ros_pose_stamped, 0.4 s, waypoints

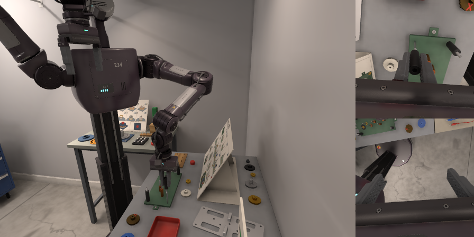R 333 -137 606, 0 0 -100, 59 -81 0, 110. L 384 82 118, 0 0 -100, -76 -65 0, 16. Base. Camera 995 -271 622, -78 55 -30, 59 80 -5
right_pose: {position: {x: 0.3335, y: -0.1371, z: 0.6055}, orientation: {x: 0.950, y: 0.311, z: 0.000, w: 0.001}}
right_gripper: {position: 0.1100}
left_pose: {position: {x: 0.3842, y: 0.0820, z: 0.1181}, orientation: {x: -0.908, y: 0.418, z: 0.001, w: 0.001}}
left_gripper: {position: 0.0160}
base: {forward: 0.0000, left: 0.0000, turn_left: 0.000}

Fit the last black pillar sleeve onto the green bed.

right_pose: {position: {x: 0.3341, y: -0.1378, z: 0.6053}, orientation: {x: 0.950, y: 0.311, z: -0.001, w: -0.003}}
left_pose: {position: {x: 0.3823, y: 0.0826, z: 0.1124}, orientation: {x: -0.907, y: 0.421, z: 0.005, w: 0.000}}
left_gripper: {position: 0.0003}
base: {forward: 0.0001, left: 0.0000, turn_left: 0.000}
